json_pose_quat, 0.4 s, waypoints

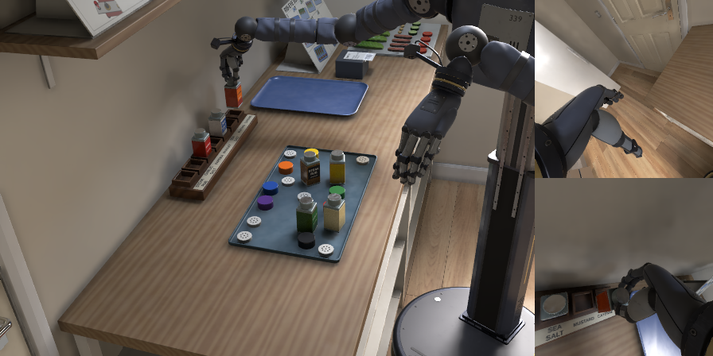R 229 -852 1056, 0 1 -100, -21 -98 -1, 28, tips 15 26 124, 23 69 125, 6 69 125, -10 42 56, -22 42 51. L 565 84 1265, 0 0 -100, -100 0 0, 96, tips 15 12 123, 21 -106 124, 4 -106 125, -13 -107 122, -28 -104 102. Base. Camera 1422 618 1882, -56 -63 -54, -71 70 -7
{"right": {"position": [0.229, -0.852, 1.056], "rotation": [0.005, -0.995, 0.104, 0.000], "gripper": 0.028, "thumb": [0.015, 0.026, 0.124], "index": [0.023, 0.069, 0.125], "middle": [0.006, 0.069, 0.125], "ring": [-0.010, 0.042, 0.056], "little": [-0.022, 0.042, 0.051]}, "left": {"position": [0.565, 0.084, 1.265], "rotation": [0.000, 0.707, -0.707, 0.000], "gripper": 0.096, "thumb": [0.015, 0.012, 0.123], "index": [0.021, -0.106, 0.124], "middle": [0.004, -0.106, 0.125], "ring": [-0.013, -0.107, 0.122], "little": [-0.028, -0.104, 0.102]}, "base": [0.000, 0.000, 0.000]}

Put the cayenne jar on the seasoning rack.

{"right": {"position": [0.217, -0.881, 1.026], "rotation": [-0.001, -0.994, 0.106, 0.000], "gripper": 0.013, "thumb": [0.015, 0.041, 0.120], "index": [0.022, 0.061, 0.123], "middle": [0.006, 0.061, 0.122], "ring": [-0.011, 0.042, 0.057]}}
